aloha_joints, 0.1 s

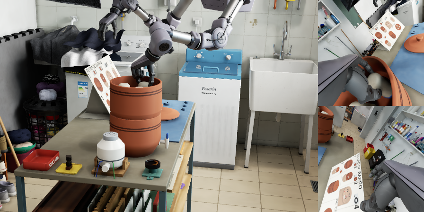R joints 17 27 112 37 -90 -6, 529 -349 386, 0 0 -100, 94 34 0, 67, tips 15 6 124, 24 88 126, 5 88 125, -11 40 66, -27 37 59. L joints 37 18 67 49 -90 -64, 602 333 288, 0 0 -100, -48 88 0, 28, tips 21 -17 124, 23 -74 126, 5 -45 63, -12 -43 56, -28 -41 51. Torso joints 743. Base. Camera 1310 2031 754, -40 -87 -29, -91 41 2
[0.648, 0.322, 1.172, 0.858, -1.571, -1.116, 0.29, 0.021, -0.017, 0.124, 0.023, -0.074, 0.126, 0.005, -0.045, 0.063, -0.012, -0.043, 0.056, -0.028, -0.041, 0.051, 0.301, 0.467, 1.961, 0.645, -1.572, -0.112, 0.69, 0.015, 0.006, 0.124, 0.024, 0.088, 0.126, 0.005, 0.088, 0.125, -0.011, 0.040, 0.066, -0.027, 0.037, 0.059, 0.743, 0.000, 0.000, 0.000]

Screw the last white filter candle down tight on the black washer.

[0.656, 0.322, 1.153, 0.863, -1.575, -1.139, 0.27, 0.021, -0.016, 0.124, 0.023, -0.075, 0.126, 0.005, -0.044, 0.063, -0.012, -0.043, 0.056, -0.028, -0.041, 0.051, 0.301, 0.467, 1.961, 0.645, -1.573, -0.112, 0.69, 0.015, 0.006, 0.124, 0.024, 0.088, 0.126, 0.005, 0.087, 0.125, -0.012, 0.040, 0.065, -0.027, 0.037, 0.059, 0.743, 0.000, 0.000, 0.000]
